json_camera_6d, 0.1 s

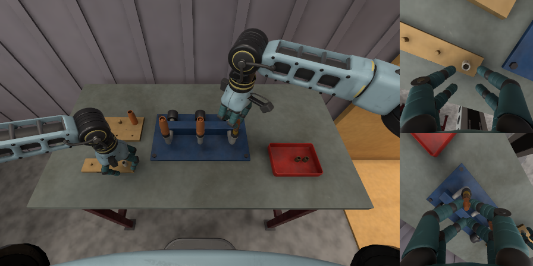R 98 -41 566, 0 55 84, -66 63 -41, 5, tips 19 -10 129, 19 11 130, -19 5 128, -19 -5 128. L -250 106 627, 0 55 84, 92 -32 21, 35, tips 19 25 131, 19 -25 131, -19 -24 131, -19 25 131. Base. Head 0 57. Camera 633, 0 -55 -84
{"right": {"position": [0.098, -0.041, 0.566], "rotation": [0.753, 0.549, -0.363, -0.658, 0.630, -0.412], "gripper": 0.005, "thumb": [0.019, -0.010, 0.129], "index": [0.019, 0.011, 0.130], "middle": [-0.019, 0.005, 0.128], "ring": [-0.019, -0.005, 0.128]}, "left": {"position": [-0.250, 0.106, 0.627], "rotation": [-0.383, -0.775, 0.503, 0.924, -0.321, 0.210], "gripper": 0.035, "thumb": [0.019, 0.025, 0.131], "index": [0.019, -0.025, 0.131], "middle": [-0.019, -0.024, 0.131], "ring": [-0.019, 0.025, 0.131]}, "base": [0.000, 0.000, 0.000], "head": [0.003, 0.990]}

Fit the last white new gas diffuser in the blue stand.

{"right": {"position": [0.093, -0.032, 0.559], "rotation": [0.998, 0.044, -0.034, -0.055, 0.836, -0.547], "gripper": 0.000, "thumb": [0.018, 0.016, 0.112], "index": [0.019, -0.030, 0.097], "middle": [-0.019, -0.029, 0.100], "ring": [-0.019, 0.028, 0.100]}, "left": {"position": [-0.250, 0.106, 0.627], "rotation": [-0.384, -0.775, 0.503, 0.924, -0.321, 0.210], "gripper": 0.035, "thumb": [0.019, 0.025, 0.131], "index": [0.019, -0.025, 0.131], "middle": [-0.019, -0.024, 0.131], "ring": [-0.019, 0.025, 0.131]}, "base": [0.000, 0.000, 0.000], "head": [0.004, 0.990]}
